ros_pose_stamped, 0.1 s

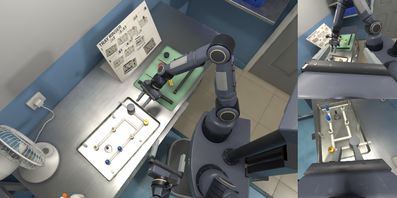R 497 -174 128, 46 57 -68, 78 -62 0, 36. L 321 98 376, -9 -94 -33, -92 21 -34, 110. Camera 390 261 1217, 6 -39 -92, -98 -20 2
right_pose: {position: {x: 0.4968, y: -0.1744, z: 0.1276}, orientation: {x: -0.825, y: -0.399, z: -0.361, w: 0.173}}
right_gripper: {position: 0.0358}
left_pose: {position: {x: 0.3210, y: 0.0984, z: 0.3764}, orientation: {x: 0.429, y: -0.695, z: 0.459, w: 0.349}}
left_gripper: {position: 0.1100}

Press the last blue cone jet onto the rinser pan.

right_pose: {position: {x: 0.4832, y: -0.2275, z: 0.1279}, orientation: {x: -0.833, y: -0.381, z: -0.364, w: 0.165}}
left_pose: {position: {x: 0.3208, y: 0.0984, z: 0.3764}, orientation: {x: 0.429, y: -0.696, z: 0.459, w: 0.348}}
